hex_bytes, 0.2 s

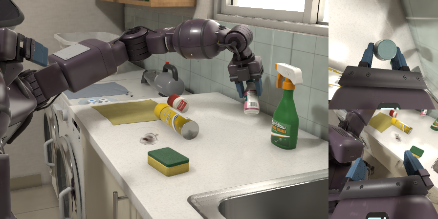R -291 142 848, 33 40 85, 94 -14 -30, 94. L 273 307 1270, 29 95 13, 89 -22 -39, 45. Camera 1330, 0 28 96, 100 -1 0

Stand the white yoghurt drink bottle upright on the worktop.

8008008008008008000008297F781281395C9529FB
